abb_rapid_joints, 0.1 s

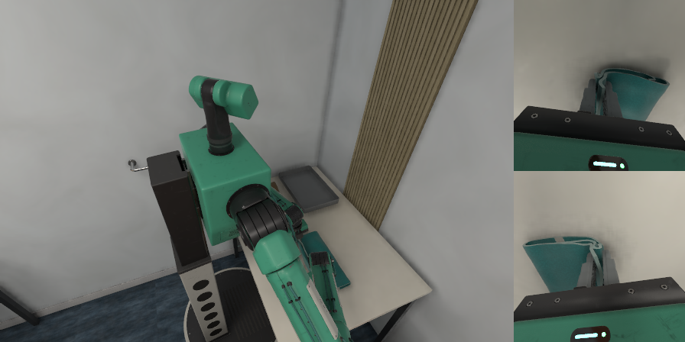R joints 11 54 -61 122 24 -74 -22, 349 -257 25, 19 -1 -98, -98 6 -19, 11. L joints 29 18 -79 106 21 -90 -14, 378 -14 27, 19 -2 -98, 98 -6 19, 11. Torso joints 723. Base. Camera -105 -644 1080, 31 72 -62, 91 -41 -2
T_ROB_R: MoveAbsJ [11.1,54.1,-60.7,122.2,24.1,-74.2,-21.8], vmax, fine, tool0;
T_ROB_R: g_MoveTo 11.2;
T_ROB_L: MoveAbsJ [28.8,17.8,-78.9,105.7,21.0,-90.3,-14.2], vmax, fine, tool0;
T_ROB_L: g_MoveTo 11.4;
Set_torso [723.4];
Set_base [0.0,0.0,0.0];

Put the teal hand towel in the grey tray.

T_ROB_R: MoveAbsJ [11.4,54.7,-60.3,123.8,23.3,-75.1,-21.3], vmax, fine, tool0;
T_ROB_R: g_MoveTo 8.0;
T_ROB_L: MoveAbsJ [29.4,17.5,-78.7,107.0,20.1,-92.0,-13.4], vmax, fine, tool0;
T_ROB_L: g_MoveTo 7.8;
Set_base [0.1,0.1,0.0];
